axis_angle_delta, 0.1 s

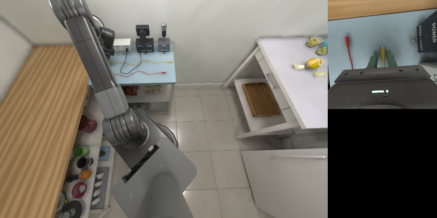R 708 -227 41, 32 34 -88, 73 -69 -1, 26. Base. Camera -127 -43 720, 27 -27 -93, -71 -70 0

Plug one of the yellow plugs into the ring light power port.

position: 0.1 0.0 -1.9; rotation: -0.41 -0.77 -0.50 0.1
base: 0.0 0.0 0.0
